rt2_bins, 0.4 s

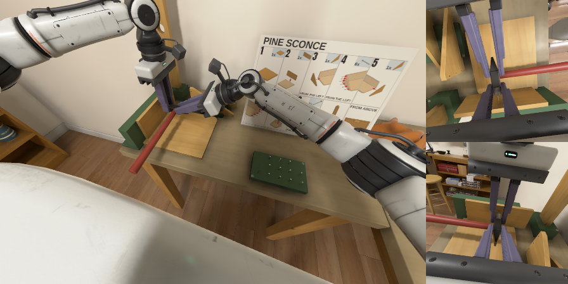R 486 273 88, -6 87 -49, 100 7 0, 21. L 483 322 87, 0 4 -100, -100 -5 -1, 20. Base. Head 20 52. Camera 141 23 416, 58 21 -79, 34 -94 0

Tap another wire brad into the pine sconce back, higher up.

0 126 134 128 130 129 128 255 128 130 129 128 128 128 255 128 128 128 128 128
